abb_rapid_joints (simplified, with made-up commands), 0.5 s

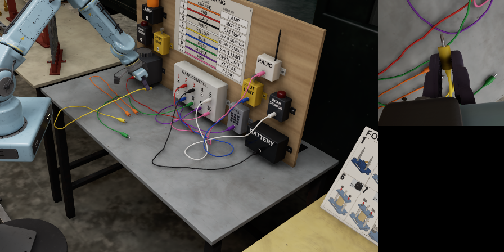R joints -58 48 -27 105 -25 16 36, 552 297 128, 49 -12 -86, 29 -91 29, 12. Torso joints 578. Base. Camera 623 -1336 1004, 6 84 -55, 100 -4 5
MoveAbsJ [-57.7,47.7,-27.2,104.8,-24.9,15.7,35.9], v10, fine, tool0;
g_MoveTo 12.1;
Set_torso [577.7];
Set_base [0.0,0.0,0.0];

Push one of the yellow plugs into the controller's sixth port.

MoveAbsJ [-46.8,56.0,-18.7,86.5,-33.5,16.6,19.1], v300, fine, tool0;
g_MoveTo 0.4;
